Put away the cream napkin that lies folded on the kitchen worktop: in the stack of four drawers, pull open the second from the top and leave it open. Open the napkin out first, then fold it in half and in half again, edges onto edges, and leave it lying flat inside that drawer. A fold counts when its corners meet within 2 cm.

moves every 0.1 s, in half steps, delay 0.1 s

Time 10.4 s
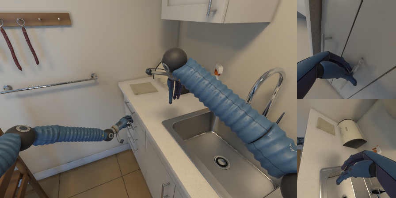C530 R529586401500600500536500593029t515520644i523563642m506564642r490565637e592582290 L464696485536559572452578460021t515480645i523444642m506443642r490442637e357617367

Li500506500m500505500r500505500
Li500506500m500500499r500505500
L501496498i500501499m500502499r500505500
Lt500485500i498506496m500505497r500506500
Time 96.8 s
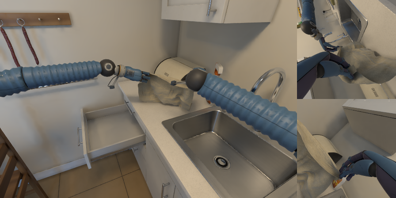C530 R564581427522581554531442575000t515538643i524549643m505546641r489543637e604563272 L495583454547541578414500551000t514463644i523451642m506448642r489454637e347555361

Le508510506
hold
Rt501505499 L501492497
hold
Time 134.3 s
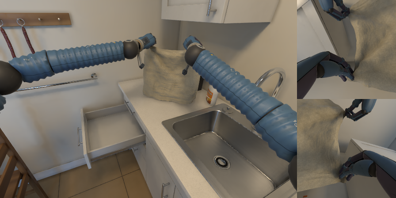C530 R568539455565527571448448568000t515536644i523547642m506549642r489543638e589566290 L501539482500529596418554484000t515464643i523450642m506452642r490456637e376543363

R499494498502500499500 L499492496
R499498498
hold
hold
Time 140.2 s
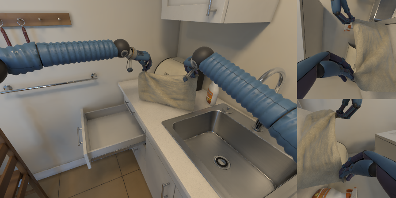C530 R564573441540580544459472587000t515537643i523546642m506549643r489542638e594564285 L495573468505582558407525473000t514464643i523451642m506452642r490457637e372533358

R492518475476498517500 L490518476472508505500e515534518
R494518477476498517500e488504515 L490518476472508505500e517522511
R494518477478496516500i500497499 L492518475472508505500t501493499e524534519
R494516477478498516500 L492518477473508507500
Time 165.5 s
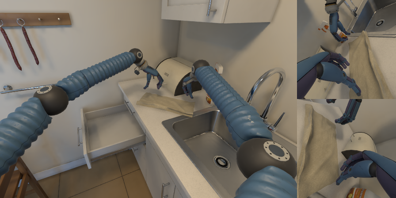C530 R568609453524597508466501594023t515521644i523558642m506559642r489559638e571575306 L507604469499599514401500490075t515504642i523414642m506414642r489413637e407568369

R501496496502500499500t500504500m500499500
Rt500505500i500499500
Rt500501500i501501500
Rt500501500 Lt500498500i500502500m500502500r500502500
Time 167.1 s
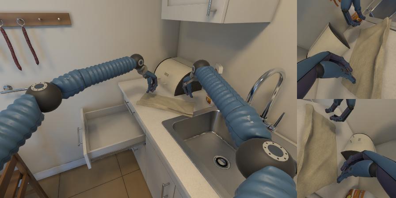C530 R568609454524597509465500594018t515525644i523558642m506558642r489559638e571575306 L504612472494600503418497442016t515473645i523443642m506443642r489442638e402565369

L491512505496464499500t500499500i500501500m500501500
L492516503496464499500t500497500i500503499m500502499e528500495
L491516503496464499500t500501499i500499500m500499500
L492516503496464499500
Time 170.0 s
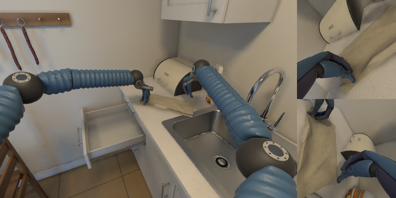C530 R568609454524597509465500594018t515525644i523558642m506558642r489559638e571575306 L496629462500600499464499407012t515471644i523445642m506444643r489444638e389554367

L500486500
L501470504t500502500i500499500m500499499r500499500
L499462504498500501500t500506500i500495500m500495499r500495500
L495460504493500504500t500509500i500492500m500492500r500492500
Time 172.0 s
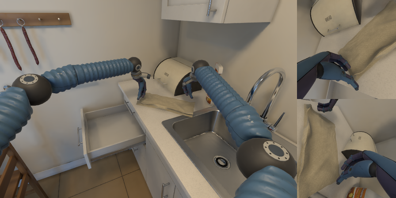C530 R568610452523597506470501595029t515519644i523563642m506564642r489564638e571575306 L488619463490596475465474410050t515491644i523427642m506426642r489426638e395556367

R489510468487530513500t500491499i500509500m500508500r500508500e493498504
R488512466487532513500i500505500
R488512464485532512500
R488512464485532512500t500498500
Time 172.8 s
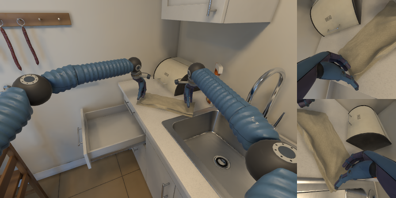C530 R562617438502598481514519597050t515509644i523574642m506573642r489574638e575573303 L488619463490596475465474410050t515491644i523427642m506426642r489426638e395556367

R491520474491522510500e496508506 L497530491
R494524481494514506500 L496530489
R495528485 L495518485
R495530487498502501500 L491508480
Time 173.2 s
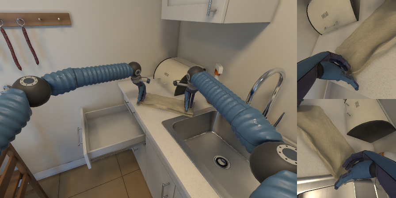C530 R560622433493597475526526593050t515509644i523574642m506573642r489574638e577573302 L487626461490596476465474410050t515491644i523427642m506426642r489426638e393558368

R495518485 L490500476
R493506479 L490496476
R492498475 L492496475e494500500
R492496475 L492498475e494500500
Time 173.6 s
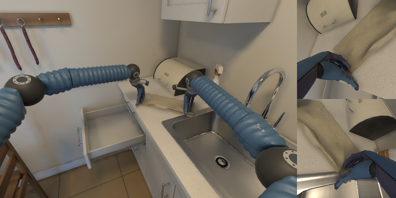C530 R559626430493596475527526593050t515509644i523574642m506573642r489574638e580576300 L485627457490597476465474410050t515491644i523427642m506426642r489426638e388557368

R492496475 L492498475e494500500
R492496475 L492494475
R492498475 L493488479
R492494477 L495478485
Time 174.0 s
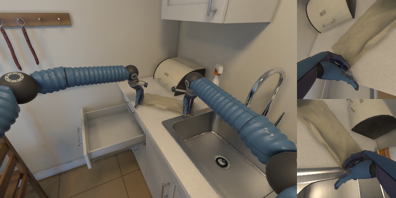C530 R557626425493596475527526593050t515509644i523574642m506573642r489574638e584576296 L484627452490597476465474410050t515491644i523427642m506426642r489426638e383554367

R490496476e505498496 L497468492
R492494477 L499464496500502500500t500502500i500498500m500498500r500498500
R494484481 L506462500502510499500t500505499i500494500m500494500r500494500
R495478487 L512466504504518499500t500509499i500491500m500491500r500491500
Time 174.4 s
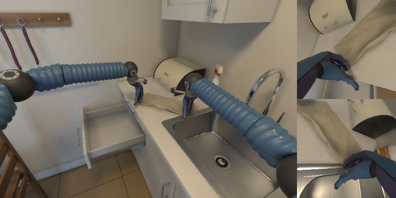C530 R555626421493596475527526593050t515509644i523574642m506573642r489574638e588574293 L483621451490597476464474410052t515492644i523426642m506425642r489425638e382552366

R496468495 L518472511506526498500t500510498i500490500m500490500r500490500
R501464502502496499500t500501500i500499500m500499500r500498500 L522476514509532495500r500493500
R505466513505488496500t500505500i500495500m500495500r500494500 L525478512511536494500e524522509
R508472525506482494500t500508500i500492500m500492500r500491500 L524478515511536496500e528522507
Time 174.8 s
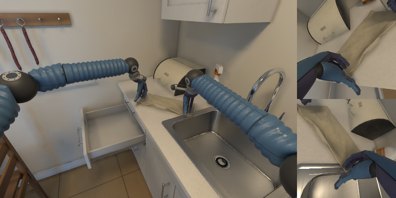C530 R555620421494597475525525593049t515509644i523573642m506573642r489573638e588572292 L487616454488598483446479418072t515502642i523415642m506414642r489414638e383553367

R512478534509474490500t500511500i500490500m500490500r500490500 L524478515509536497500e530526507
R516480541513470487500t500511500i500490500m500490500r500494500 L524480513509536495500e529530509
R517482543513468487500t500503501i500499500m500499500r500496500 L524480513509536495500
R515480544513466487500t500508500i500496499m499498499r500496500 L524480513511536496500
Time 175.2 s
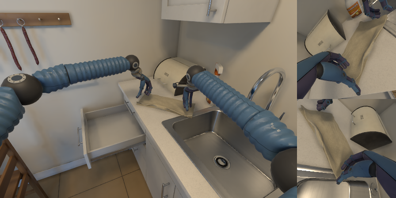C530 R559616429505598482508518598023t515523644i523561642m506561642r489562638e585571295 L493612459488599493426486435073t515502642i523415642m506414642r489413638e386556368

R517480543513466487500t500502500i500498500m500498500 L524478513511536496500
R519482542513466487500t500501500i500499500m500499500 L524478513509536495500
R517482543513466489500t500505500i500496499m500497500e467512526 L524480513509536495500
R519484542515468488500t500499499i500498500m500499500e469508526 L524482513509536497500
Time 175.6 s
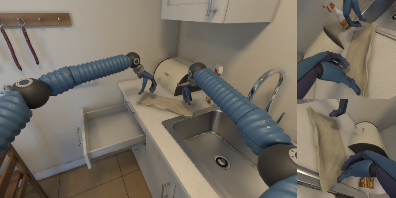C530 R563613439517598493484510598020t515525645i523560642m506560642r489559638e580573299 L498609463490599503411493456073t515502642i523415642m506414642r489413638e391561369

R517482543514468487500t500503500e464516529 L524478513511536496500
R518482540513466487500t500497500e459520533 L524478513511536496500
R517488538513468487500t500498500e459522533 L522482514509534497500
R515480537513470489500e456514532 L521478512508532497500
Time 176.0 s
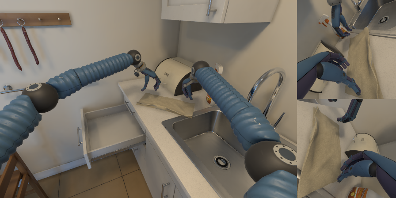C530 R567610450526596507461503592016t515527645i523558642m506559642r489559638e575574303 L503605467495599513402498481073t515502642i523415642m506414642r489413638e398566369

R514482527510476492500 L515482507508524497500
R508492516506484494500 L510492503506516498500
R503496508503492497500
R500494500
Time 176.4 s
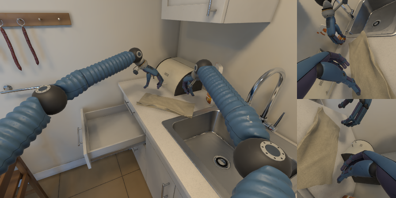C530 R570608456529594517448500585018t515525644i523558642m506559642r489559638e570576307 L507603469499599517400500497073t515502642i523415642m506414642r489413638e406568369

L497496497500500500500
hold
hold
R498490482501498497500
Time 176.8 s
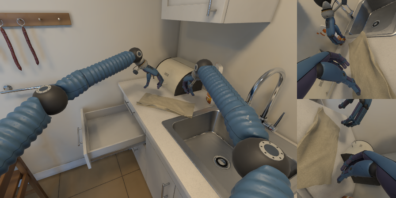C530 R570608457529594518447500585018t515525644i523558642m506559642r489559638e569576307 L507603469500599517400500497073t515502642i523415642m506414642r489413638e407568369

R497484465503496497500 L499496496
R497472442506494494500 L506502492504506499500
R493466424506492492500e573490443 L513512487506512498500
R492460410508492491500 L521528482509520497500
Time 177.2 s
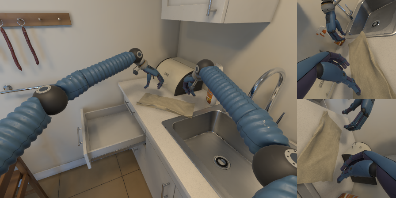C530 R570604448532592521444500583018t515525644i523558642m506559642r489559638e579575301 L508604469501598519400501500073t515502642i523415642m506414642r489413638e406568369

R488458403508490491500 L529538479513526495500
R489460400508488491500 L531546479515530495500e516542505
R488458403506488492500 L533548478513532495500e521538499
R490458408506490492500 L530544477513532495500e524544502
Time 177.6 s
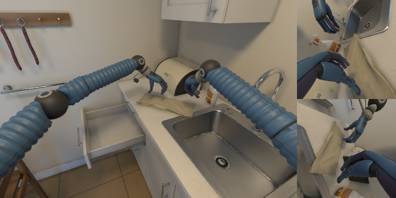C530 R568597429537588530438499579018t515525644i523558642m506559642r489559638e597572283 L514613466508596527402502519073t515502642i523415642m506414642r489413638e405574370

R490462417506492492500e541490441 L528542478513528495500e522546501
R492472435504494494500e530494458 L518540483509520497500e517540500
R491476456503496497500e517496475 L508530487506512498500
R494490477 L498534488
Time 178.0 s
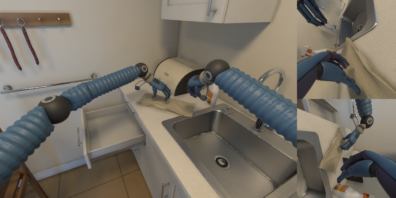C530 R567590414540585536434499575018t515525644i523558642m506559642r489559638e607569269 L520621462515593533407502537073t515502642i523415642m506414642r489413638e405580371

L495530491
L491522486
L490514482
L488502479
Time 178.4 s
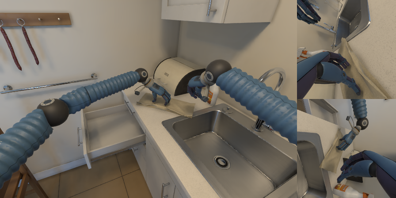C530 R567590412540585536434500575018t515525644i523558642m506559642r489559638e609568267 L520628460516593533407502538073t515502642i523415642m506414642r489413638e402584371

L490498476
L488496477
L490498476
L490498478
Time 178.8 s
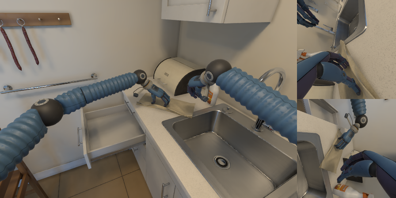C530 R567589412540585536434500575018t515525644i523558642m506559642r489559638e609568267 L518629455516593533407502538073t515502642i523415642m506414642r489413638e396585372

L490496478
L490496476e490500501
L488494479e489500499
L492488484e498502501
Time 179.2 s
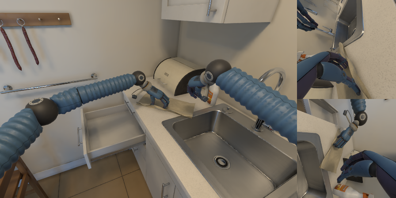C530 R567589412540585536434500575018t515525644i523558642m506559642r489559638e609568267 L516629451516593533407502537073t515502642i523415642m506414642r489413638e390584372

L496480489e509500501
L501474497e519496500
L506462506e529492498
L515470512e543496496
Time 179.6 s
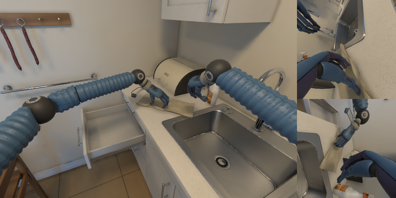C530 R567589412540585536434500575018t515525644i523558642m506559642r489559638e609569267 L516625450516593533407503538073t515502642i523415642m506414642r489413638e388582372

L524480519
L532490525
L538506529
L539510533
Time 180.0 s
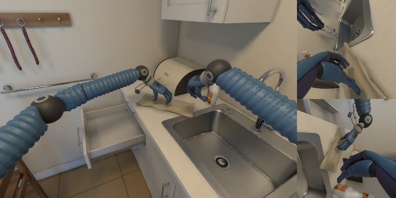C530 R567589412540585536434500575018t515525644i523558642m506559642r489559638e609568267 L522622455516593532407503538073t515502642i523415642m506414642r489413638e398581372

L538508531
L532506525
L526504521
L514502510
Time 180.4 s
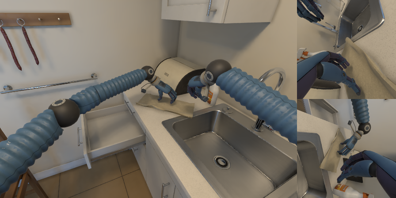C530 R567589412540585536434500575018t515525644i523558642m506559642r489559638e609568267 L530625461516593532407503538073t515502642i523415642m506414642r489413638e415583369

hold
hold
L495494498
R497496499 L497496497
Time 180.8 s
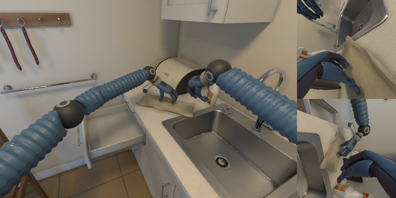C530 R566589412540585536434500575018t515525644i523558642m506559642r489559638e609568267 L532625462516593532407503538073t515502642i523415642m506414642r489413638e420584368

L496506493
L495514491
L494514494
L496506495
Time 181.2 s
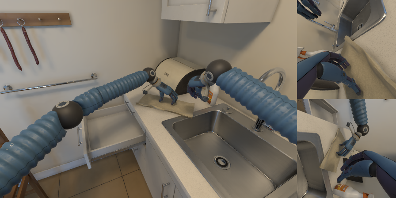C530 R567589412540585536434500575018t515525644i523558642m506559642r489559638e609568267 L532628462516593533407502538073t515502642i523415642m506414642r489413638e418585368

hold
hold
L497498497
L497500497
hold
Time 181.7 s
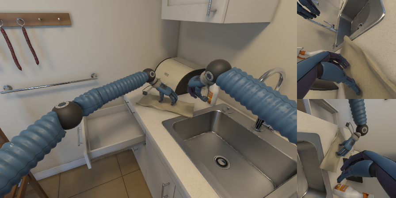C530 R567589412540585536434500575018t515525644i523558642m506559642r489559638e609568267 L532629461516593533407503538073t515502642i523415642m506414642r489413638e417586368

hold
hold
L497498497
L495500498
L495500498
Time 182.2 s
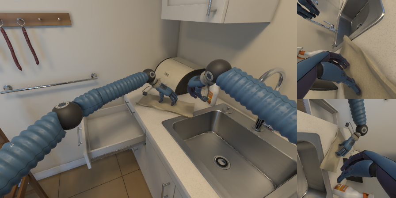C530 R567589412540585536434500575018t515525644i523558642m506559642r489559638e609568267 L532629461516593533407503538073t515502642i523415642m506414642r489413638e417586368

L497500497
hold
L497500497
Li501499500
hold
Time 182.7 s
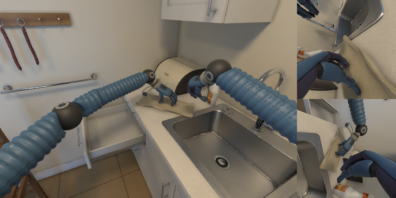C530 R567589412540585536434500575018t515525644i523558642m506559642r489559638e609568267 L531630461516593532407503538073t515502642i522415642m506414642r489413638e417587369

L497500497
L497500497500502500500t500502500i501499501
hold
hold
hold
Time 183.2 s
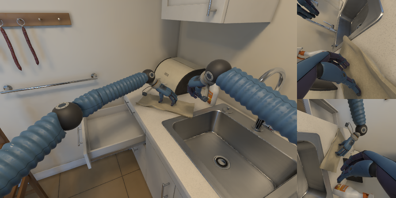C530 R567589412540585536434500575018t515525644i523558642m506559642r489559638e609568267 L531630461517593532408503538075t515504642i523415642m506414642r489413638e417587369

Lt500497500i500502500m500503500r500503500
L499502496501498502500t500498500m500501500r500505500
Lt500493502i500505500m500503500r500506500
L497502497t500487503i500509499m500505499r500506500
L495502498501500502500t501487503i500509499
L496504499t501488502i500508499m500505499r500504500
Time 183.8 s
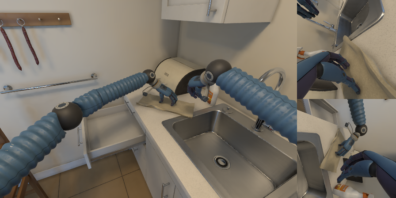C530 R567589412540585536434500575018t515525644i523558642m506559642r489559638e609568267 L532630461516593532407503537065t514498643i522419642m506418642r489420638e417587369

Lt502489502i500506500m500505500r500505500
L499502496t502489501i500505500m500505500r500505500
Lt502490501i500505500m500505500r500505500
Lt502490501i500506500m500505500r500505500
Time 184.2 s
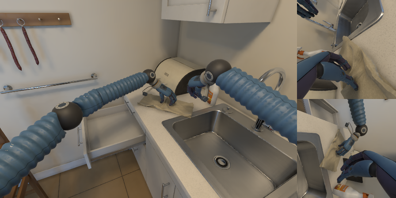C530 R567589412540585536434500575018t515525644i523558642m506559642r489559638e609568267 L531630461515593533407502537048t513489645i522428641m506425641r489426638e417587368

L497502499t502490501i500506499m500506500r500506500
Lt502490501i500506499m500505500r500506500
Lt503490501i500505500m500505500r500505500
L497500497t503490501i500505500m500505500r500505500
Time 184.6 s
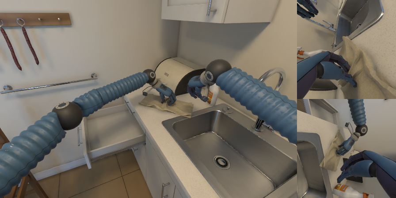C530 R567589412540585536434500575018t515525644i523558642m506559642r489559638e609568267 L531630461515593533407502537034t513482645i522435640m506431641r489433638e418586368

Lt503491500i500505500m500504500r500504500
L497502497t502491500i500505500m500504500r500504500
Lt502492500i500504500m500504500r500504500
L499502496498500501500t502491499i500505499m500505499r500505500
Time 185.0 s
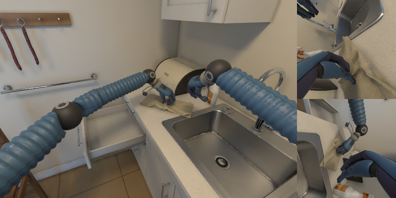C530 R567589412540585536434500575018t515525644i523558642m506559642r489559638e609568267 L531630461515593533407502537020t513474645i522441641m506437641r489438638e417586368

Lt502492499i500505499m500505499r500505500
L499502496501500502500t502492499i500505499m500505499r500505500
Lt502491500i500506500m500506500r500506500
Lt502491500i499506499m500506500r500505500
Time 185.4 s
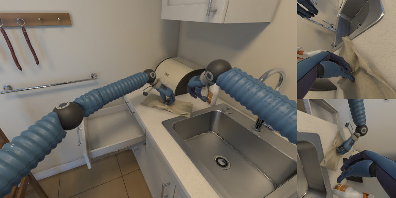C530 R567589412540585536434500575018t515525644i523558642m506559642r489559638e609568267 L532630461514593533407501537009t514468644i522446640m506443640r489445638e418586368

Lt501491500i499507499m500505500r500505500
L496502499t501491499i499507498m500504499
Lr500503500
Li499507498m500503499
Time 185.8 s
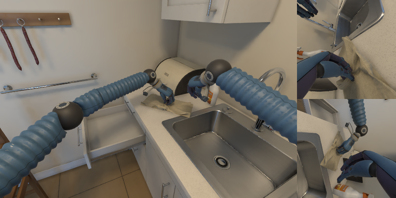C530 R567589412540585536434500575018t515525644i523558642m506559642r489559638e609568267 L532630461514593533407501537004t514466644i523448641m506448641r489451638e418586368

L496504499t502490499
Li499507498m500504500
Lt502489499r500501500
Li499507498
Lt502488499m500503499r500502500
L493502498501500502500i499507498
Lm500503499
Li499507498
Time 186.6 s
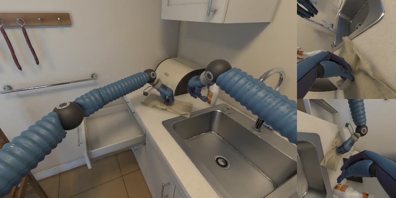C530 R567589412540585536434500575018t515525644i523558642m506559642r489559638e609568267 L532630461514593533407500537003t514467644i523449641m506450641r489454638e418586368

hold
Lt502487499
L496504499m500504499
Lt502488499m500503499
L496502499t502492500i499504499m500501499r500498500
Lt501500500i500498500m500497500r500493500
Lt501504500i500495501m500495500r500491499
Lt501505500i500494501m500495501r500492499
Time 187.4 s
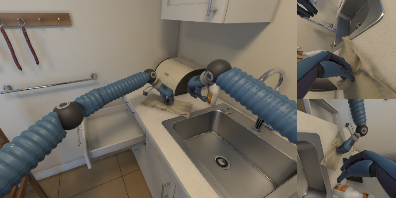C530 R567589412540585536434500575018t515525644i523558642m506559642r489559638e609568267 L532630461513593533407500537003t514468644i523450641m506449641r489452638e419586368

Lt501505500i500494502r500496500
Lt501504500i501494502
Lt501507500i501491502m500497500r500497500
Li501490502r500497500
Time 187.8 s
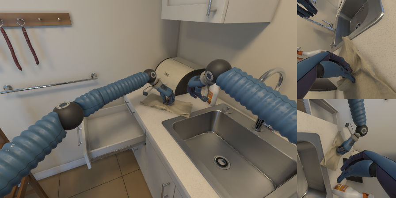C530 R567589412540585536434500575018t515525644i523558642m506559642r489559638e609568267 L532630461513593533407500537011t515472644i522447641m506444642r489444638e419586368

Lt500506500i501490502
Lt500505500i501491502m500498500r500498500
Lt500507500i501490502m500497500r500497500
Li501490502m500497500r500497500
